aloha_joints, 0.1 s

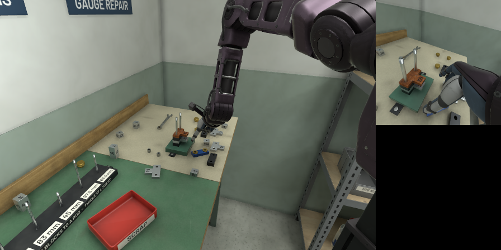R joints 152 81 131 111 14 -60 -150, 182 -569 938, 41 -24 -88, -52 -86 0, 51, tips 12 -4 105, 12 83 105, 5 36 62, -8 34 55, -18 33 50. Torso joints 817. Base. Camera 380 105 1344, -21 -86 -47, -97 22 2
[2.653, 1.407, 2.278, 1.939, 0.246, -1.043, -2.626, 0.64, 0.012, -0.004, 0.105, 0.012, 0.083, 0.105, 0.005, 0.036, 0.062, -0.008, 0.034, 0.055, -0.018, 0.033, 0.050, 0.817, 0.000, 0.000, 0.000]

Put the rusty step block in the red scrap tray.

[2.665, 1.417, 2.390, 1.775, 0.382, -0.930, -2.822, 0.64, 0.013, -0.004, 0.105, 0.012, 0.084, 0.105, 0.005, 0.036, 0.062, -0.008, 0.033, 0.055, -0.018, 0.033, 0.049, 0.817, 0.000, 0.000, 0.000]
